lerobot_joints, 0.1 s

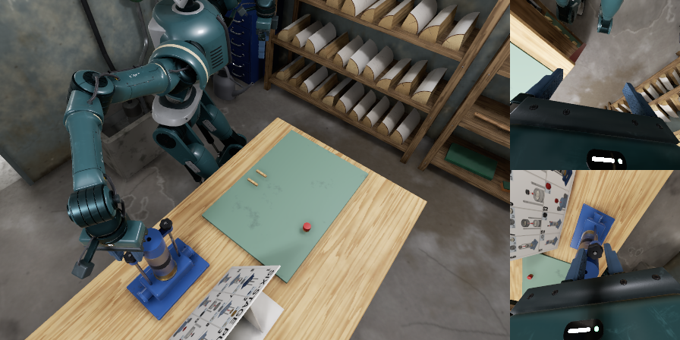R joints 38 124 -64 58 -58 87 23, 98 -765 262, 0 -1 -100, -99 -14 0, 33. L joints 110 36 -78 130 -62 97 -82, 271 98 273, 0 0 -100, 0 100 0, 110. Torso joints 388. Base. Camera 401 -994 937, -8 60 -79, 99 16 2
{"right_j1.pos": 38.5, "right_j2.pos": 123.6, "right_j3.pos": -64.0, "right_j4.pos": 58.3, "right_j5.pos": -57.7, "right_j6.pos": 87.4, "right_j7.pos": 22.7, "right_grip.pos": 30, "left_j1.pos": 110.1, "left_j2.pos": 35.7, "left_j3.pos": -78.2, "left_j4.pos": 130.4, "left_j5.pos": -62.1, "left_j6.pos": 96.6, "left_j7.pos": -81.9, "left_grip.pos": 100, "t1.pos": 387.7, "forward.pos": 0.0, "left.pos": 0.0, "turn_left.pos": 0.0}

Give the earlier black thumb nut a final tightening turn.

{"right_j1.pos": 38.1, "right_j2.pos": 123.7, "right_j3.pos": -64.0, "right_j4.pos": 58.3, "right_j5.pos": -57.5, "right_j6.pos": 87.3, "right_j7.pos": 34.6, "right_grip.pos": 17, "left_j1.pos": 110.1, "left_j2.pos": 35.7, "left_j3.pos": -78.1, "left_j4.pos": 130.4, "left_j5.pos": -62.0, "left_j6.pos": 96.7, "left_j7.pos": -81.9, "left_grip.pos": 100, "t1.pos": 387.1, "forward.pos": -0.2, "left.pos": -0.1, "turn_left.pos": 0.0}
